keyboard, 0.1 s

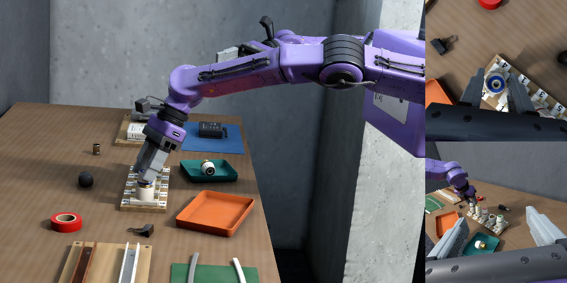R 82 347 1847, -72 16 -67, -69 -13 71, 94. L -110 528 1458, -38 90 -23, -49 1 87, 38. Camera 1412, 2 29 96, 100 -7 0

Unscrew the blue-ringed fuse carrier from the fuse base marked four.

L> e11
